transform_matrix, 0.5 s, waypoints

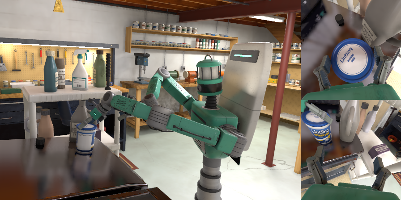R 557 -165 212, 88 -4 -47, -5 -100 -1, 116. L 737 -13 199, 66 -20 -73, -34 -94 -5, 105. Base. Camera 536 1350 629, -11 -97 -20, -99 10 5
right matrix: 0.473 -0.049 0.880 0.557 -0.030 -0.999 -0.039 -0.165 0.880 -0.008 -0.474 0.212; gripper: 0.116
left matrix: 0.671 -0.342 0.658 0.737 -0.284 -0.938 -0.198 -0.013 0.685 -0.054 -0.726 0.199; gripper: 0.105
base: 0.000 0.000 0.000

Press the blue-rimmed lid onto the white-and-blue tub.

right matrix: 0.473 -0.049 0.880 0.557 -0.029 -0.999 -0.040 -0.165 0.881 -0.007 -0.474 0.212
left matrix: 0.669 -0.334 0.664 0.739 -0.277 -0.941 -0.194 -0.013 0.689 -0.054 -0.722 0.179; gripper: 0.096
base: 0.000 -0.001 0.000
